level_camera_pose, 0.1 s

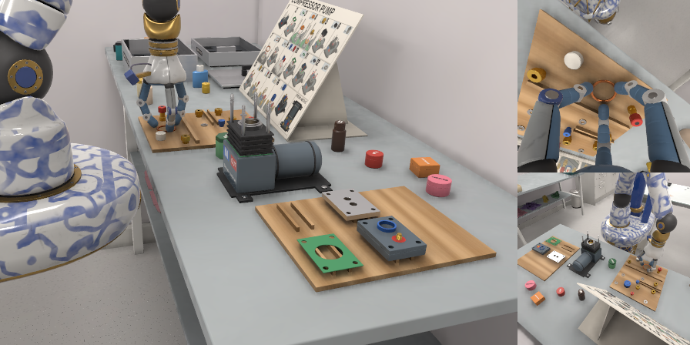R -190 380 1134, 0 100 1, -39 -1 92, 37, tips 0 -27 147, 23 13 147, -23 13 147. Base. Camera 406, 1 40 92, 100 -3 0
R452595533500600501461499592037t500500500i500500500m500500500 B500500500

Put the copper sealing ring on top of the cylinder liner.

R452595533500600501461499592038
